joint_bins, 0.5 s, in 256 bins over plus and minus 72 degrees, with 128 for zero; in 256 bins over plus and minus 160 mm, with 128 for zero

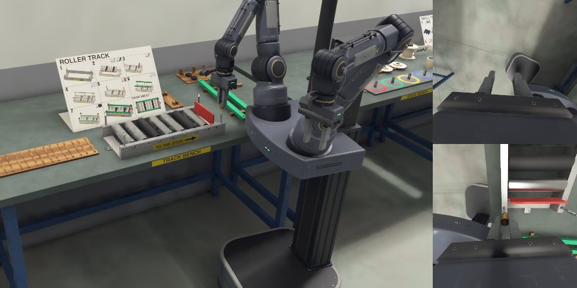R joints -11 -1 -7 143 -30 43 13, 246 -220 148, 0 0 -100, 25 -97 0, 17. L joints -16 -15 -38 99 -27 85 -1, 268 447 332, 0 0 -100, 34 -94 0, 43. Torso joints 581. Base. Camera 1012 1426 981, -36 -79 -49, -92 38 6

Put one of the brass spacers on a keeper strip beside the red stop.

129 133 127 130 124 121 131 1 128 128 128 128 128 128 128 100 128 128 128 128
